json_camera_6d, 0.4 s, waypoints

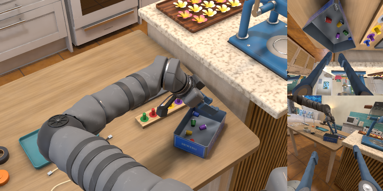R 554 116 1008, -87 -16 46, 36 -85 39, 124. L 199 32 1158, 58 36 73, -38 -68 63, 23. Camera 935, -2 -73 -69
{"right": {"position": [0.554, 0.116, 1.008], "rotation": [-0.327, -0.501, -0.801, 0.359, -0.850, 0.385], "gripper": 0.124}, "left": {"position": [0.199, 0.032, 1.158], "rotation": [-0.723, 0.640, 0.261, -0.375, -0.681, 0.629], "gripper": 0.023}}

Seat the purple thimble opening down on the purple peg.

{"right": {"position": [0.554, 0.116, 1.008], "rotation": [-0.327, -0.501, -0.801, 0.359, -0.850, 0.385], "gripper": 0.124}, "left": {"position": [0.194, 0.063, 1.190], "rotation": [-0.723, 0.639, 0.263, -0.367, -0.677, 0.637], "gripper": 0.023}}
